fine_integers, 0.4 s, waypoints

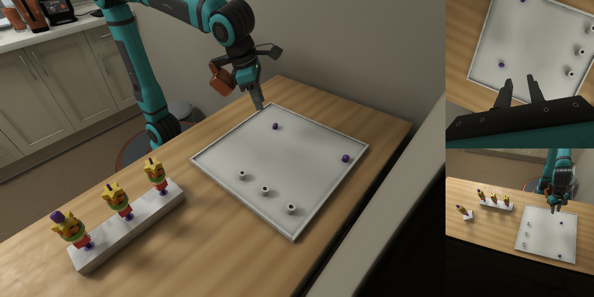R 576 127 157, 26 21 -94, 64 -77 1, 31. Camera 975 -306 540, -58 42 -70, 63 77 -6
57602,12729,15679,-28154,-10206,-4876,3076

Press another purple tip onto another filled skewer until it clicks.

57449,20999,9204,-28005,-10203,-4923,3076
